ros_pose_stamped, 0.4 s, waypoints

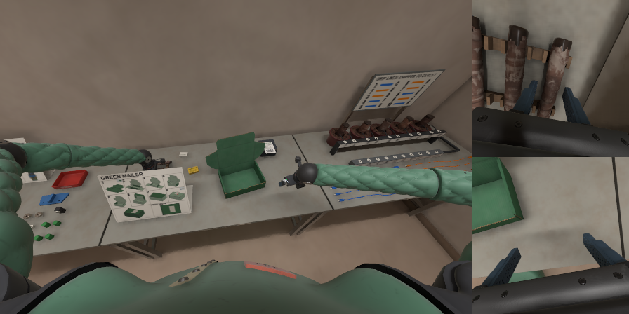R 574 -292 209, 37 0 -93, 24 -97 9, 110. L 717 538 30, 0 0 -100, -99 -15 0, 45. Base. Head 0 50. Camera 140 2 938, 64 0 -77, 0 -100 0
right_pose: {position: {x: 0.5743, y: -0.2915, z: 0.2092}, orientation: {x: 0.974, y: 0.129, z: 0.187, w: 0.024}}
right_gripper: {position: 0.1098}
left_pose: {position: {x: 0.7172, y: 0.5384, z: 0.0303}, orientation: {x: 0.758, y: -0.652, z: -0.001, w: 0.001}}
left_gripper: {position: 0.0452}
base: {forward: 0.0000, left: 0.0000, turn_left: 0.000}
head: {pan: 0.004, tilt: 0.871}

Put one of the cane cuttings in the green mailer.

right_pose: {position: {x: 0.5741, y: -0.2917, z: 0.2092}, orientation: {x: 0.974, y: 0.129, z: 0.187, w: 0.023}}
left_pose: {position: {x: 0.7162, y: 0.5371, z: 0.0272}, orientation: {x: 0.758, y: -0.652, z: 0.002, w: 0.000}}
left_gripper: {position: 0.0202}
head: {pan: 0.005, tilt: 0.871}
